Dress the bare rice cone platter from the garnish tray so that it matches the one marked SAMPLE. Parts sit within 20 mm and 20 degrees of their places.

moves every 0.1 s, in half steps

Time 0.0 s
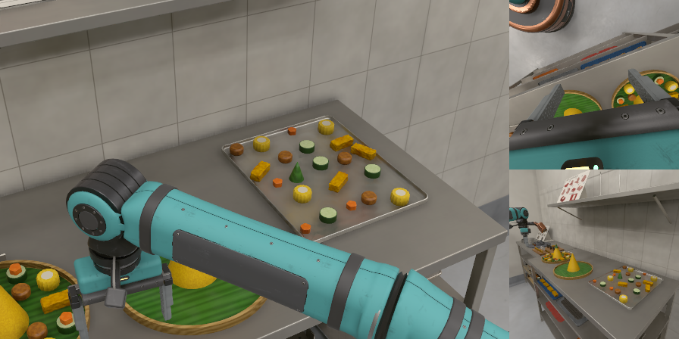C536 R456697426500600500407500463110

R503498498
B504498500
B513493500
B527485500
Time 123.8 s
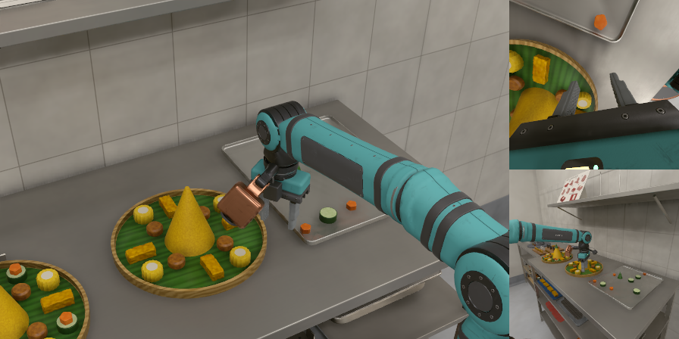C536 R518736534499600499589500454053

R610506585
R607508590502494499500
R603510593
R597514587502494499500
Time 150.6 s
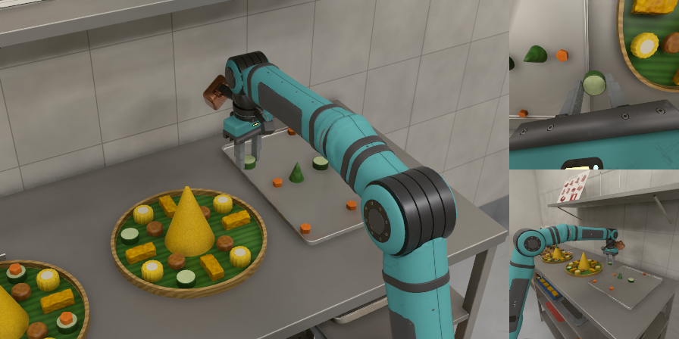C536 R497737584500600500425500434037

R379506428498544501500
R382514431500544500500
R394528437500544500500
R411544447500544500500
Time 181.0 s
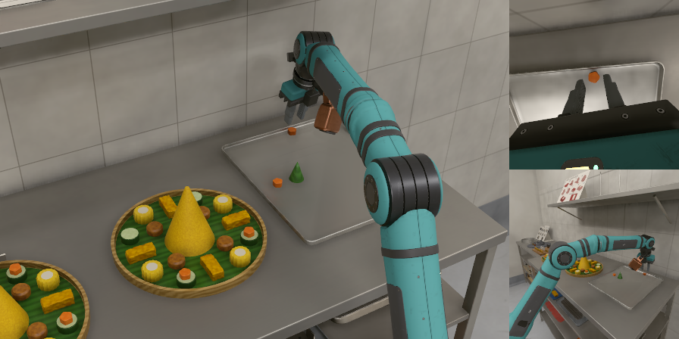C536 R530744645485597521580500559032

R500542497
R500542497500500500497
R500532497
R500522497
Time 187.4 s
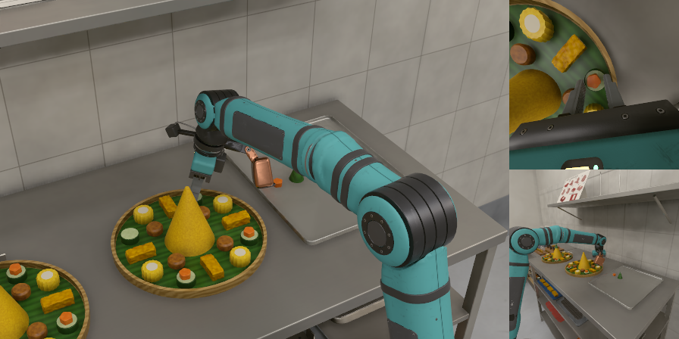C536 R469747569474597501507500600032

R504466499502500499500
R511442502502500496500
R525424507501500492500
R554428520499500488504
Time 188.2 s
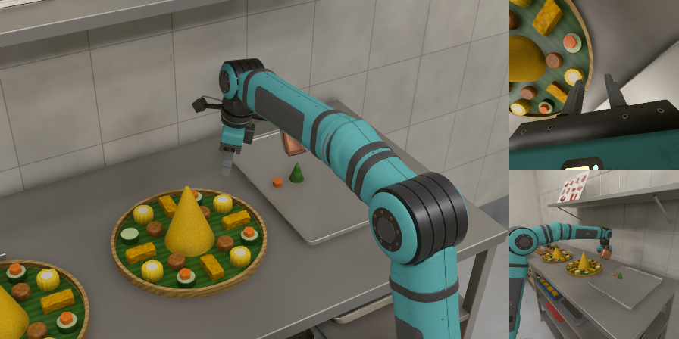C536 R490734577485599501507500600036

R642516557499500486500
R636520553499500486500
R627528551501500484500
R600534538500500483500
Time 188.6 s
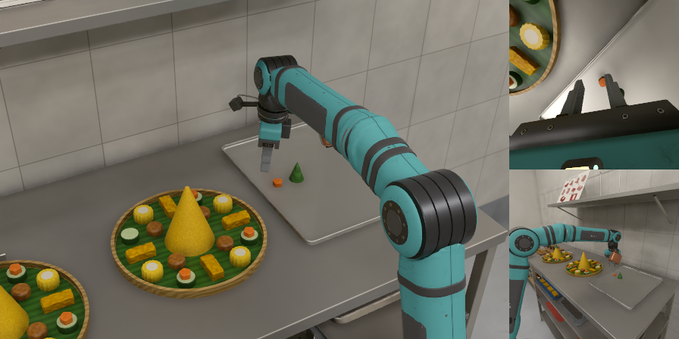C536 R512738586493600500506500600036

R564538522500500483500
R532532509499500486500
R511520502
hold
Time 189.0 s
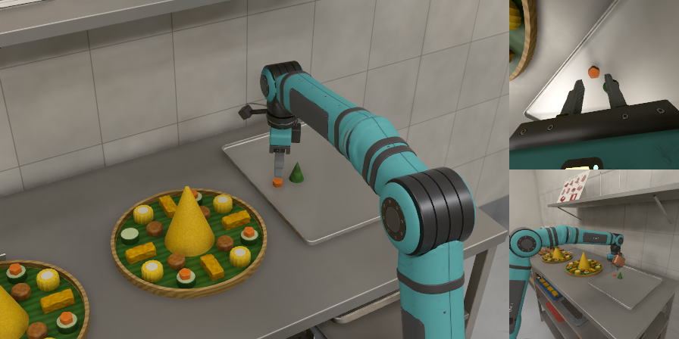C536 R518743588500600500506500600036

hold
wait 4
R499498496
hold
hold
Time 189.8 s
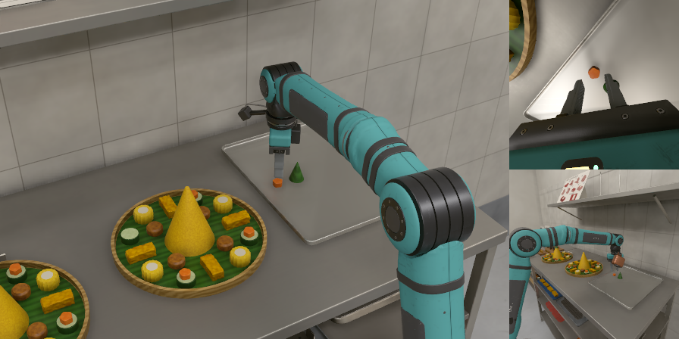C536 R518744588500600500506500600036

hold
hold
R500514500
R500528500
R500542500
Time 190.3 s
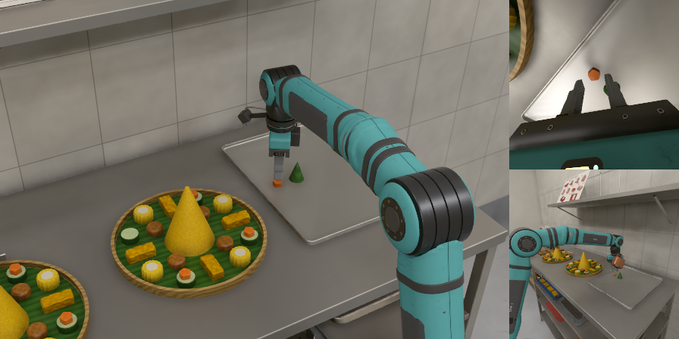C536 R518747588500600500506500600036

R502542499500500500497
R500534497
R500522497500500500497
R500512497
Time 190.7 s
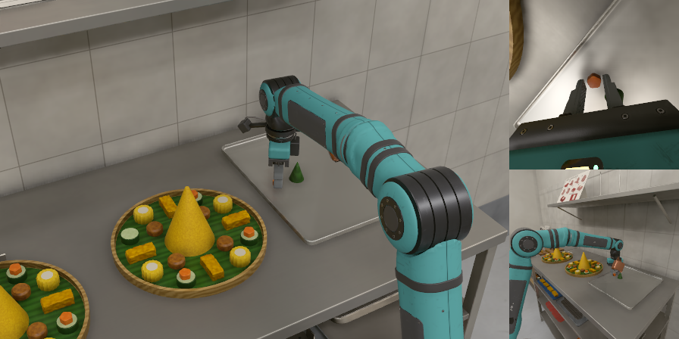C536 R518752588500600500506500600030

hold
hold
R500498500500500500497
hold
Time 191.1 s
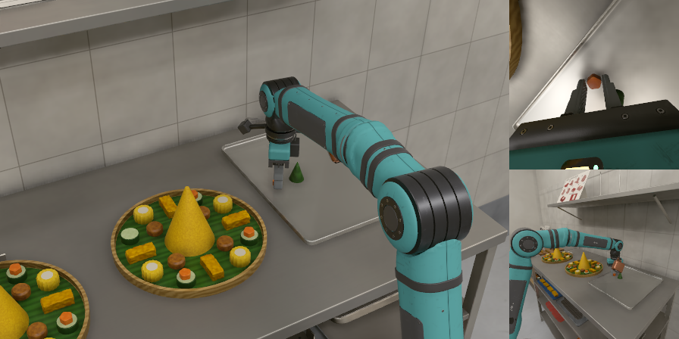C536 R518753588500600500506500600027

R500496500500500500497
R500496497
R500496497500500500497
hold
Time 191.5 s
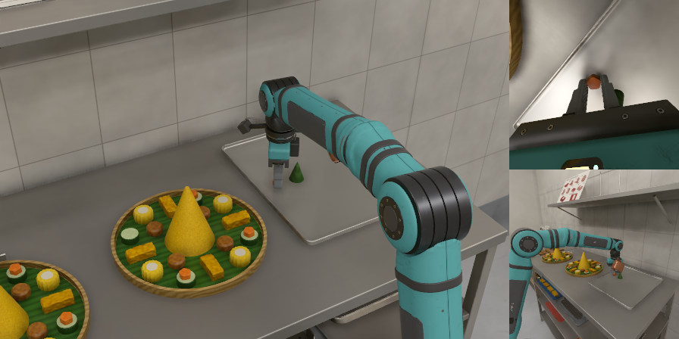C536 R518753588500600500506500600023

hold
R502498499
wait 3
R500478497501498502500
R496456498501496502500
R480430493502484499500
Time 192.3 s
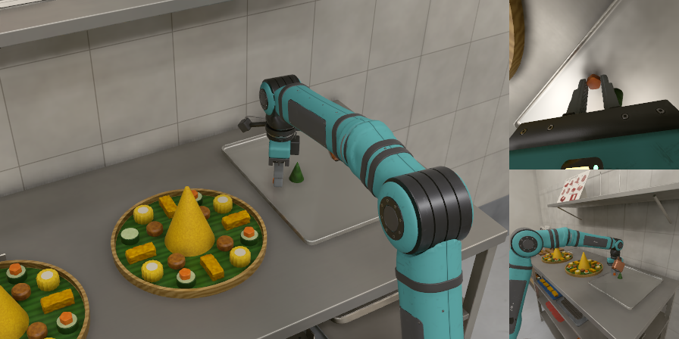C536 R518750588500600500505500600023

R457418485502474499500
R419428475500464500500
R392444465500460500500
R372466458500460500500
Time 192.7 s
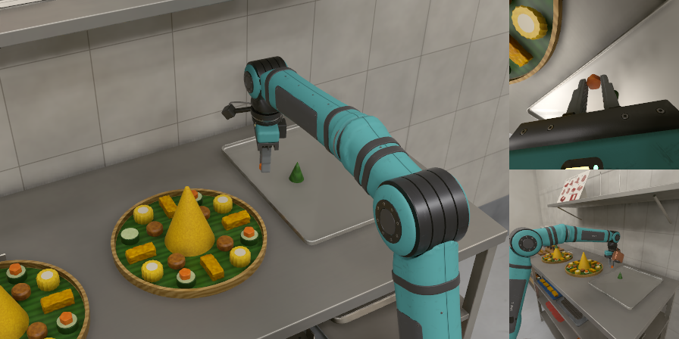C536 R507739585500600500488500599023

R366476453500460500500
R366484447500460500500
R369486440500460503500
R371488433500460503500
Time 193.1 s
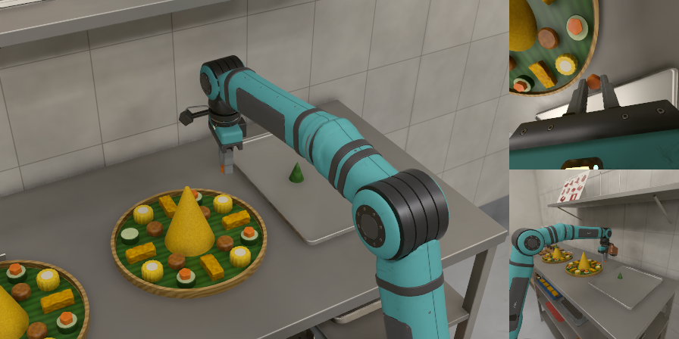C536 R485736577501600500465500594023

R377488427500460503500
R382490418500460500500
R387492412500460500500
R393492405498460501500
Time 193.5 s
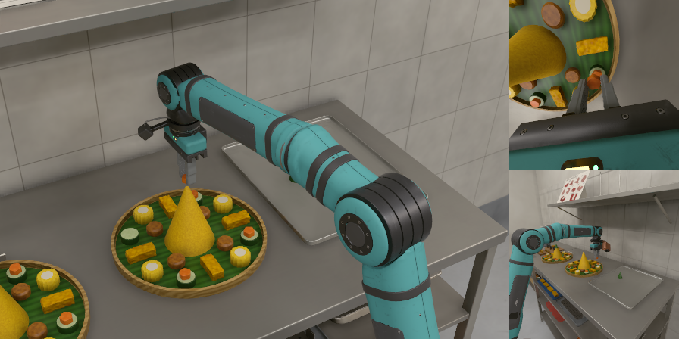C536 R464734564501600500444500583023

R398494399500460503500
R403498395500460503500
R409504393500460503500
R420522402498460501500
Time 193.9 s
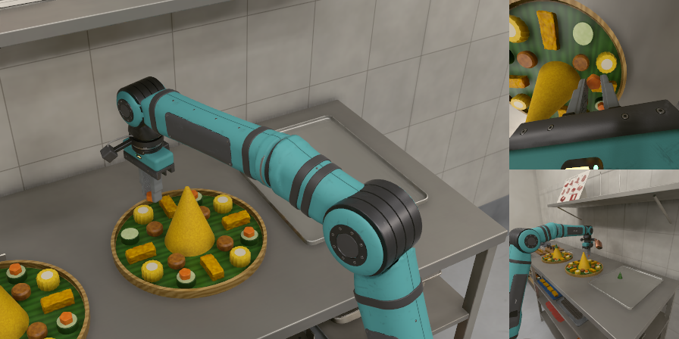C536 R447734548500600501427500568023

R435540419498462501500
R458556447500470500500
R477562469500478500500
R493552488
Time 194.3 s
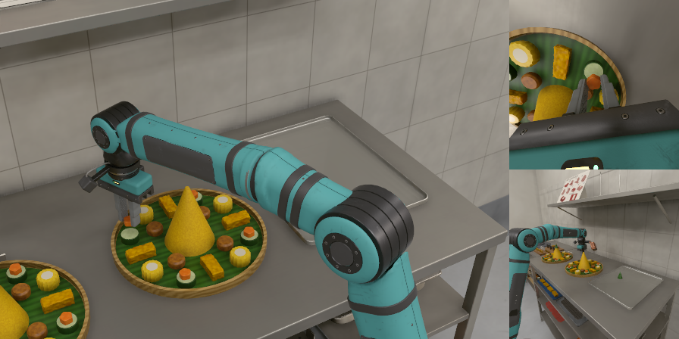C536 R437743537500600500415500553023

R501536494
R503518498
hold
hold
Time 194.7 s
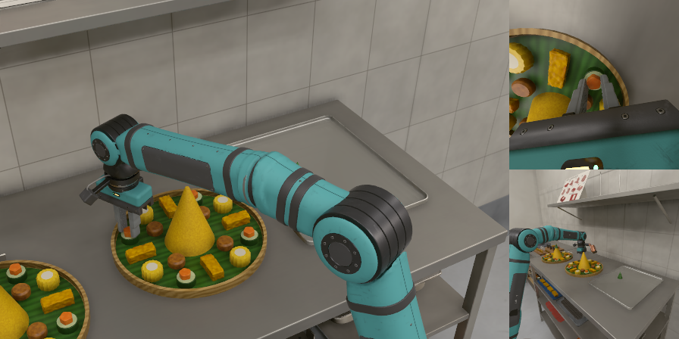C536 R437748536500600500414500551023

R503496500
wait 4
R503496500
hold
hold
R504496499500500500509
hold
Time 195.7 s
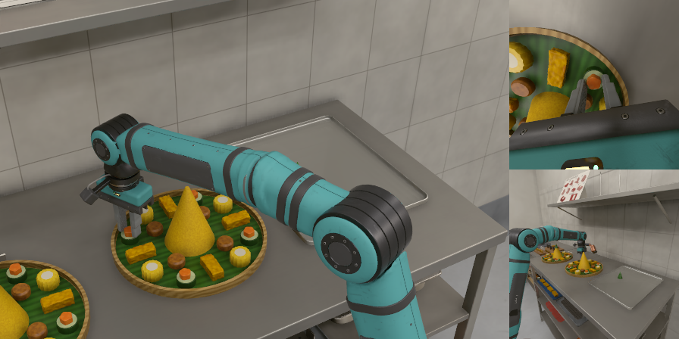C536 R437748537500600500414500551032

hold
hold
R502488499
R503470500
R510446507
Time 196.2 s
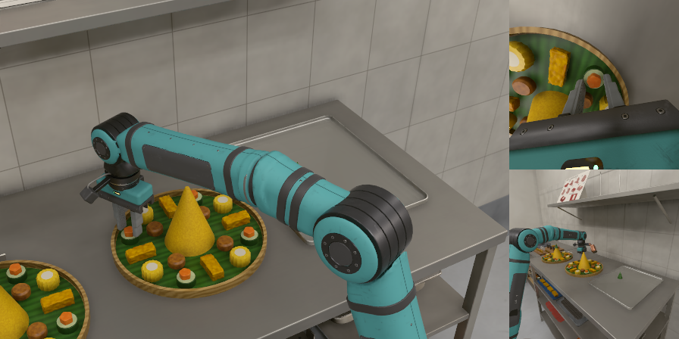C536 R437746537500600500414500551032

R524426522
R543424545501498502520
R567440570
R587460590
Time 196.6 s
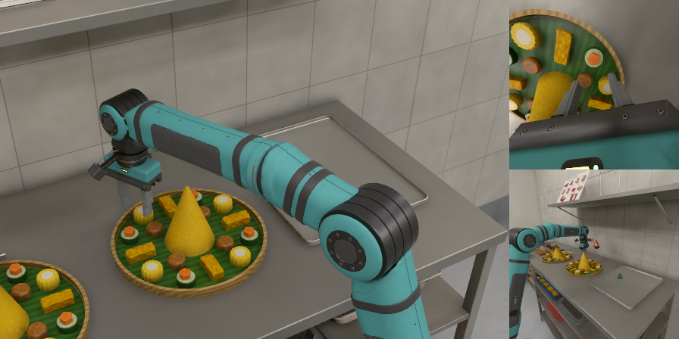C536 R443735543500600501413500550052

R598478599
R602486601
R604492597500500500500
R609494594
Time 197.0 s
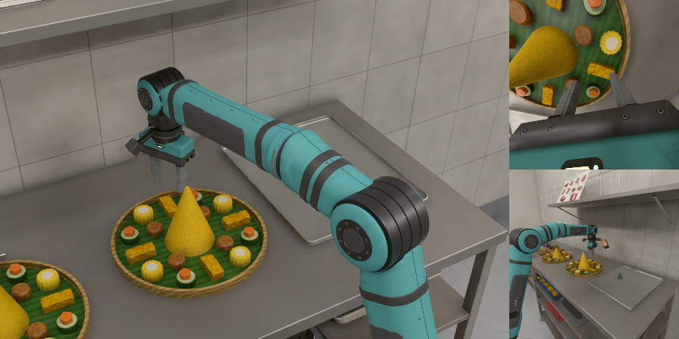C536 R459732559500600500413500550052

R613496588500498500500
R617496585
R621496580
R623498573
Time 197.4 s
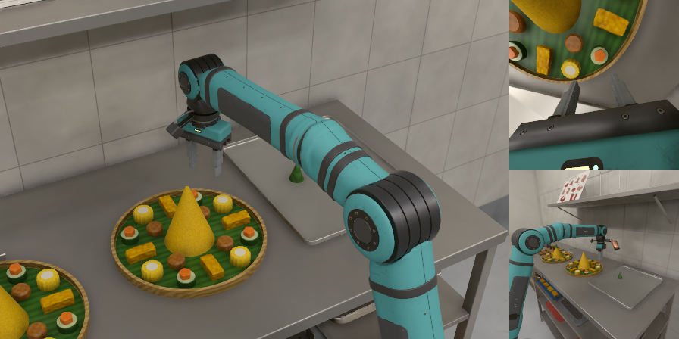C536 R478732574499600500413499549052

R627498568
R630498561
R633498556
R634500550502498499500
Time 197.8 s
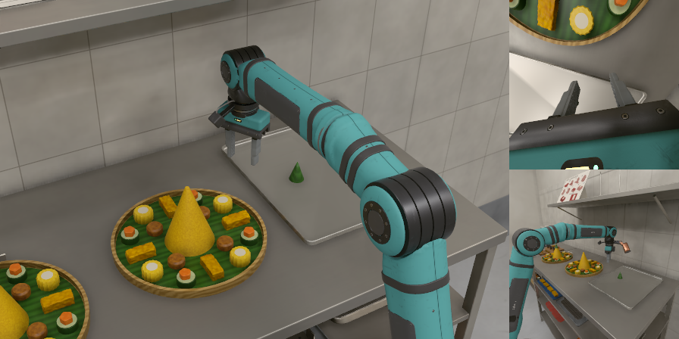C536 R500732585499600500413499549052

R636502546
R632504544
R626510539
R600518531
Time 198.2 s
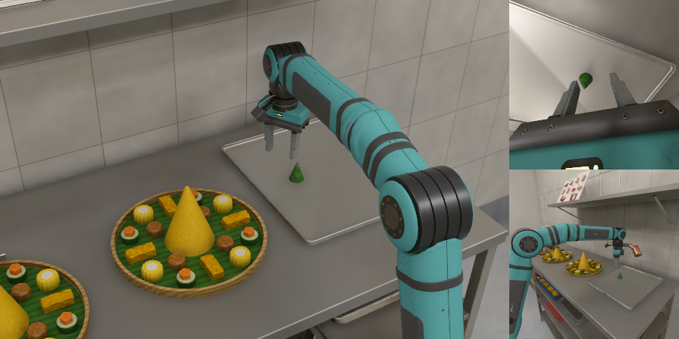C536 R522733592499600500412499548052

R565526517
R530526507
hold
hold
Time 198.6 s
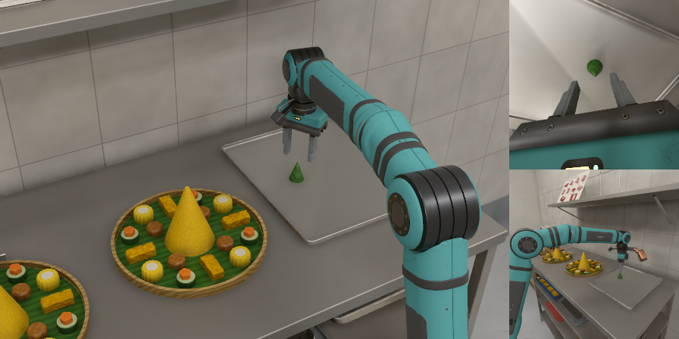C536 R530738595499600500412499548052

hold
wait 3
R498498497
hold
hold
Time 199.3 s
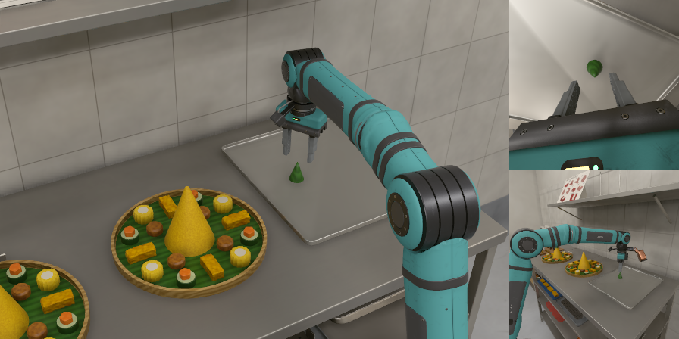C536 R530738594500600500412500548052

hold
hold
R500518497
R500536497
R500556497
